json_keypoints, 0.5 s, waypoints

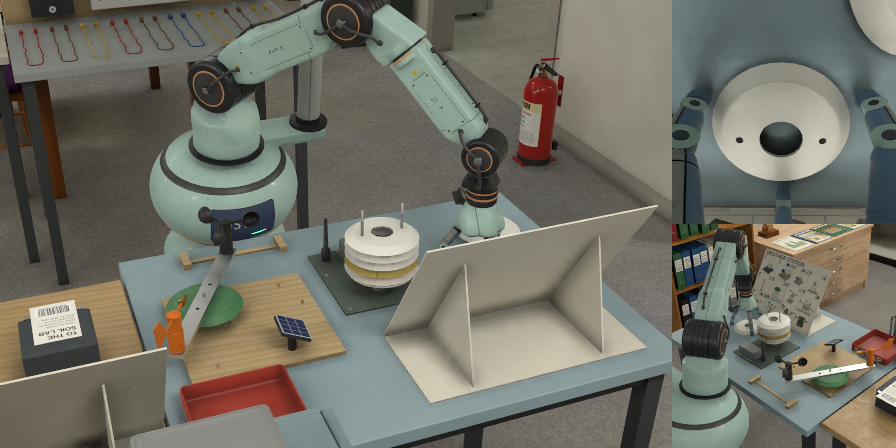R 431 366 17, 1 0 -100, 50 86 1, 142, tips 0 -83 147, 71 40 147, -71 40 147. Base. Camera 1753 -447 979, -81 32 -49, 37 93 0
{"arm": {"points": [430.5, 365.5, 136.9, 390.4, 295.8, 16.5, 471.9, 435.9, 17.4], "thumb": [0.0, -82.8, 147.0], "index": [70.9, 40.2, 146.9], "middle": [-71.5, 40.2, 147.1]}, "base": [0.0, 0.0, 0.000]}

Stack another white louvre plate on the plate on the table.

{"arm": {"points": [418.2, 340.0, 236.1, 378.1, 270.4, 115.6, 459.6, 410.5, 116.6], "thumb": [0.0, -81.8, 146.9], "index": [70.8, 41.1, 146.9], "middle": [-71.2, 40.2, 147.3]}, "base": [-0.1, 0.0, 0.000]}
